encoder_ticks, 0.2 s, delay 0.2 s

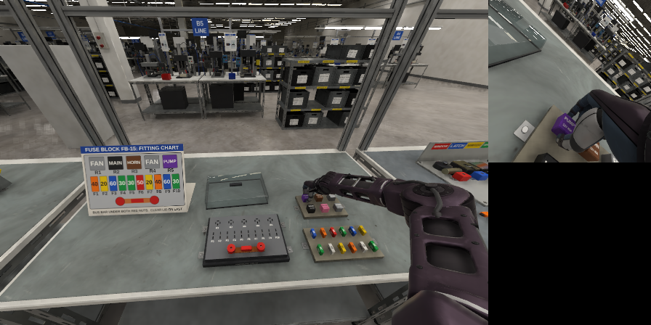R joints 87 62 -120 72 72 -26 41, 562 -426 40, 0 0 -100, 98 -19 0, 16, tips 12 20 104, 13 61 106, 5 37 62, -8 34 56, -18 33 50. Torso joints 763. Base. Head -14 35. Camera 136 -25 601, 79 -20 -58, -25 -97 0
3037,2751,685,2870,2867,1753,2512,16,12,20,104,13,61,106,5,37,62,-8,34,56,-18,33,50,763,0,0,2048,1884,2451

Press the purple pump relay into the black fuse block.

3037,2751,685,2871,2867,1753,2512,0,17,59,86,19,22,86,5,37,59,-8,34,54,-17,33,48,763,0,0,2048,1883,2452
